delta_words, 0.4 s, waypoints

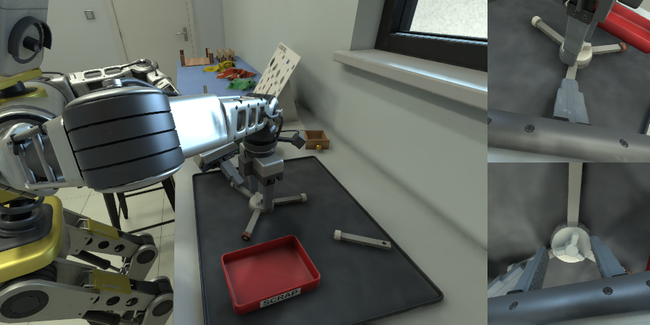R 25 377 449, 0 100 0, 42 0 -91, 58. L -28 381 513, 59 52 -62, -72 0 -69, 0. Base. Camera 414, -2 53 85, 100 4 0

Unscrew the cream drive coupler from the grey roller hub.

R right 3 down 1 near 3 cw 54 L left 1 down 13 away 1 tipaway 2 tipleft 1 B500500500
